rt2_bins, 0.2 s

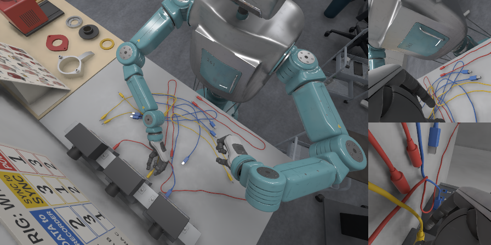R 658 39 39, 83 2 -56, -3 100 -1, 12, tips 15 29 125, 15 67 126, 7 43 74. L 486 208 253, 18 -25 -95, 81 58 0, 12, tips 15 -28 124, 15 -66 126, 6 -43 74. Base. Camera 659 174 809, -31 -20 -93, -62 78 4

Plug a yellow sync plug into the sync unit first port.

0 128 128 128 130 129 128 224 128 128 128 128 128 128 128 128 128 128 128 128 128 128 128 223 128 128 128 128 128 128 128 128 128 128 128 128
